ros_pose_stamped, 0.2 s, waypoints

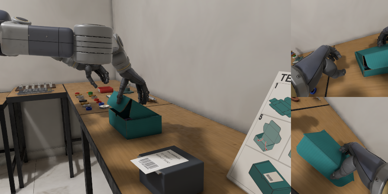R 542 8 886, -14 0 -99, 95 29 -14, 91, tips 15 -8 124, 21 98 125, 4 98 125, -13 96 122, -28 97 106. L 465 236 938, 34 -28 -90, -93 -26 -27, 45, tips 15 -17 125, 21 -77 125, 4 -77 126, -13 -77 122, -28 -79 110. Base. Camera 271 -930 1095, 33 92 -20, 94 -34 -3
right_pose: {position: {x: 0.5418, y: 0.0084, z: 0.8864}, orientation: {x: -0.594, y: -0.801, z: 0.045, w: 0.056}}
right_gripper: {position: 0.0911}
right_thumb: {thumb_x: 0.0150, thumb_y: -0.0082, thumb_z: 0.1238}
right_index: {index_x: 0.0210, index_y: 0.0980, index_z: 0.1254}
right_middle: {middle_x: 0.0039, middle_y: 0.0977, middle_z: 0.1253}
right_ring: {ring_x: -0.0127, ring_y: 0.0962, ring_z: 0.1222}
right_little: {little_x: -0.0280, little_y: 0.0966, little_z: 0.1062}
left_pose: {position: {x: 0.4653, y: 0.2355, z: 0.9376}, orientation: {x: 0.761, y: -0.608, z: 0.227, w: 0.006}}
left_gripper: {position: 0.0447}
left_thumb: {thumb_x: 0.0150, thumb_y: -0.0171, thumb_z: 0.1246}
left_index: {index_x: 0.0213, index_y: -0.0768, index_z: 0.1254}
left_middle: {middle_x: 0.0038, middle_y: -0.0768, middle_z: 0.1255}
left_ring: {ring_x: -0.0127, ring_y: -0.0774, ring_z: 0.1216}
left_little: {little_x: -0.0275, little_y: -0.0786, little_z: 0.1096}
base: {forward: 0.0000, left: 0.0000, turn_left: 0.000}

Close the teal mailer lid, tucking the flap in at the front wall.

right_pose: {position: {x: 0.5422, y: 0.0086, z: 0.8887}, orientation: {x: -0.593, y: -0.801, z: 0.049, w: 0.063}}
right_gripper: {position: 0.0888}
right_thumb: {thumb_x: 0.0151, thumb_y: -0.0039, thumb_z: 0.1248}
right_index: {index_x: 0.0210, index_y: 0.0995, index_z: 0.1249}
right_middle: {middle_x: 0.0039, middle_y: 0.0994, middle_z: 0.1252}
right_ring: {ring_x: -0.0127, ring_y: 0.1000, ring_z: 0.1219}
right_little: {little_x: -0.0280, little_y: 0.0997, little_z: 0.1047}
left_pose: {position: {x: 0.4653, y: 0.2356, z: 0.9373}, orientation: {x: 0.761, y: -0.608, z: 0.227, w: 0.006}}
left_gripper: {position: 0.0449}
left_thumb: {thumb_x: 0.0151, thumb_y: -0.0168, thumb_z: 0.1247}
left_index: {index_x: 0.0212, index_y: -0.0770, index_z: 0.1260}
left_little: {little_x: -0.0275, little_y: -0.0788, little_z: 0.1096}
